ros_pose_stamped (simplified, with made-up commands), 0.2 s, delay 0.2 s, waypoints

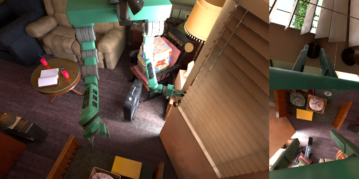R 618 -229 1210, 0 0 -100, 0 -100 0, 104. L 369 431 1129, 46 89 0, 0 0 -100, 34. Base. Camera 922 -98 2087, -57 13 -81, 19 98 3
right_pose: {position: {x: 0.6182, y: -0.2291, z: 1.2096}, orientation: {x: -1.000, y: 0.000, z: 0.000, w: 0.000}}
right_gripper: {position: 0.1040}
left_pose: {position: {x: 0.3686, y: 0.4308, z: 1.1294}, orientation: {x: -0.688, y: 0.169, z: -0.167, w: 0.686}}
left_gripper: {position: 0.0342}
base: {forward: 0.0000, left: 0.0000, turn_left: 0.000}

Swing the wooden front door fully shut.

right_pose: {position: {x: 0.6184, y: -0.2287, z: 1.2096}, orientation: {x: -1.000, y: 0.000, z: 0.000, w: 0.000}}
left_pose: {position: {x: 0.3601, y: 0.5251, z: 1.1294}, orientation: {x: -0.689, y: 0.164, z: -0.164, w: 0.686}}
left_gripper: {position: 0.0344}
base: {forward: 0.0001, left: -0.0001, turn_left: 0.000}
